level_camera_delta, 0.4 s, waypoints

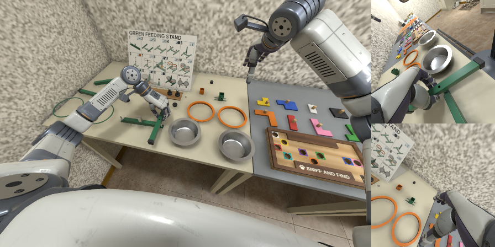R 237 275 451, 0 100 0, 22 0 98, 96, tips 15 -12 123, 21 106 124, 4 106 125, -13 107 122, -28 104 102. L -121 487 400, -2 100 -6, -98 -1 22, 14, tips 14 -32 124, 23 -62 125, 5 -61 125, -10 -43 56, -22 -41 51. Base. Head 12 53. Camera 1393, 0 80 59, 100 0 0

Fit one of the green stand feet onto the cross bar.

R500500500 L500508503498499499486t501476491i498511496m500513494r500500499l501501501
